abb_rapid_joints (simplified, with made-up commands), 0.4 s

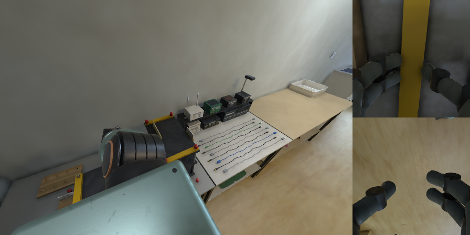R joints -40 12 130 0 -85 -70, 226 -301 951, 9 -15 -98, 21 97 -13, 36, tips 0 -27 145, 12 26 147, -12 26 147. L joints -31 52 45 82 -38 131, 80 713 823, -3 12 -99, 100 2 -2, 21, tips 0 20 145, 12 -18 147, -12 -19 146. Torso joints 924. Base. Head 65 40. Camera 87 79 1695, 32 69 -64, 91 -42 0
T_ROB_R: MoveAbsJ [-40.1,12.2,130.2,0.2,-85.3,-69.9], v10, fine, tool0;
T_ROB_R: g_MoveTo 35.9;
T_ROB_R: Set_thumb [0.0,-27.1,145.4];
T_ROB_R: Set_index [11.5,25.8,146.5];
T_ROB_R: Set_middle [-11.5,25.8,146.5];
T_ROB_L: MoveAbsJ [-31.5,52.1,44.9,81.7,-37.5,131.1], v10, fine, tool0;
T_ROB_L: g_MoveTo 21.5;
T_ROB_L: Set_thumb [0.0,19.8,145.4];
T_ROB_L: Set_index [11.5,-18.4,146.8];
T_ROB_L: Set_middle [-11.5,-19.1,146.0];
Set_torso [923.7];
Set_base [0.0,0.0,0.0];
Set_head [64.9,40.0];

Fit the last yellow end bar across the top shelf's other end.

T_ROB_R: MoveAbsJ [-40.0,12.3,130.2,0.2,-85.3,-69.9], v10, fine, tool0;
T_ROB_R: g_MoveTo 36.3;
T_ROB_R: Set_thumb [0.0,-27.4,145.5];
T_ROB_R: Set_index [11.5,26.3,146.6];
T_ROB_R: Set_middle [-11.5,26.3,146.6];
T_ROB_L: MoveAbsJ [-48.9,63.9,54.4,102.5,-36.3,117.6], v300, fine, tool0;
T_ROB_L: g_MoveTo 6.6;
T_ROB_L: Set_thumb [0.0,10.6,142.5];
T_ROB_L: Set_index [11.5,-10.5,144.1];
T_ROB_L: Set_middle [-11.5,-13.8,144.7];
Set_base [0.1,0.1,0.0];
